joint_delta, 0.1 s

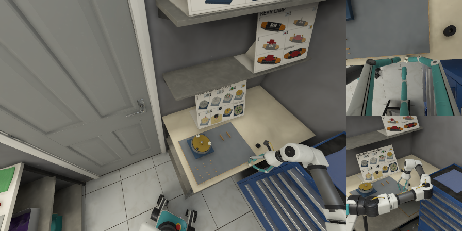R joints 107 66 -96 84 -77 85 -81, 596 -347 56, 5 20 -98, 15 -97 -19, 26, tips 0 -19 200, 17 9 199, -17 10 199. Torso joints 230. Base. Camera 180 17 922, 53 23 -82, 39 -92 -1

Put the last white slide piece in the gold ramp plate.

R544469461511460537697497t500501500i499500500m502499500 T498 B500500500
